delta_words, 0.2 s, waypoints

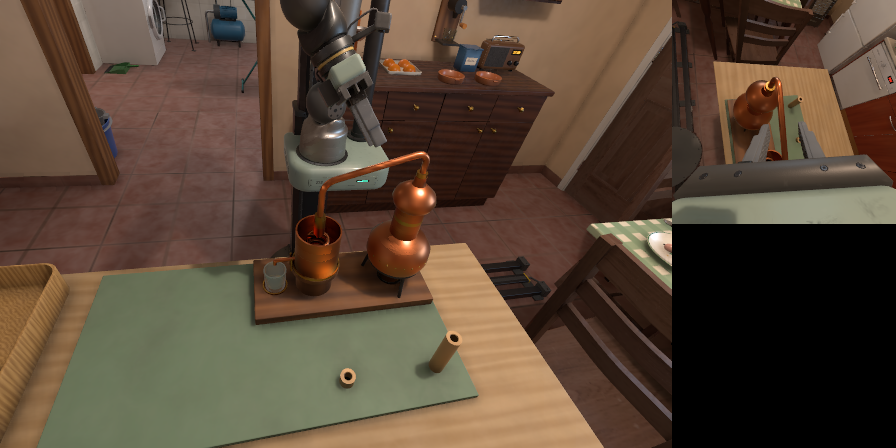R 91 251 503, 56 75 -35, 4 -45 -89, 40. Camera 1429, 7 66 75, 99 -11 0

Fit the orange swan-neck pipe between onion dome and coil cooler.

R left 6 up 27 away 9 tipaway 0
